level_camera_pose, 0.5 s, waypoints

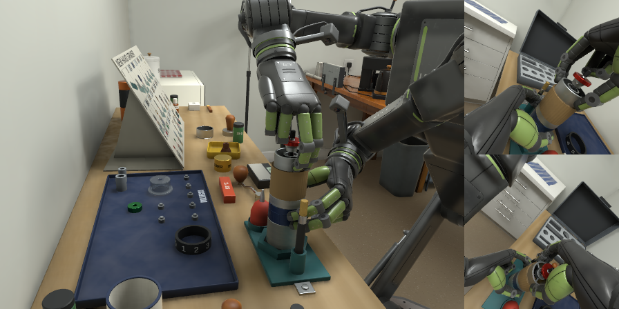R 97 185 502, 0 100 0, 27 1 -96, 40, tips 15 19 124, 23 73 125, 7 76 125, -10 41 58, -21 40 52. L 96 275 501, -89 37 -27, -29 -1 96, 47, tips 15 -16 124, 24 -78 125, 7 -78 125, -10 -43 56, -22 -42 50. Base. Camera 350, 1 35 94, 100 -3 0
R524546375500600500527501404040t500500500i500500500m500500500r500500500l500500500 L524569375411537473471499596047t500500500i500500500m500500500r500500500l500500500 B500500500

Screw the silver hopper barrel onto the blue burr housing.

R524546375500600500450500414026t503537487i498482495m499479493r499501499l500501499 L524569375411537473471499596033t503468492i499516497m500515497r500501500
